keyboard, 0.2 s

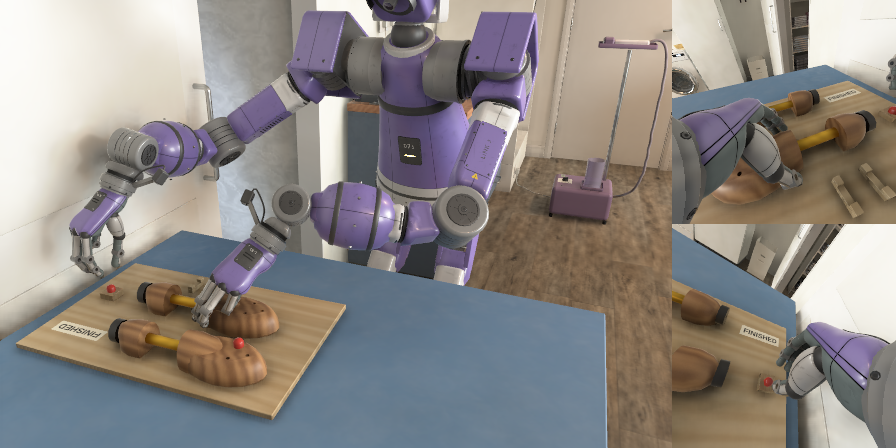R -435 481 895, 0 100 1, -63 1 -78, 22, tips 15 28 124, 24 65 125, 6 65 125, -10 40 66. L -217 522 815, -42 90 14, 40 4 92, 70, tips 15 -4 124, 24 -89 125, 6 -89 126, -10 -40 67. Base. Camera 559, 0 41 91, 100 1 0

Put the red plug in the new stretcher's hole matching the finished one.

R> f2 x1 L> ring 0 0 -1
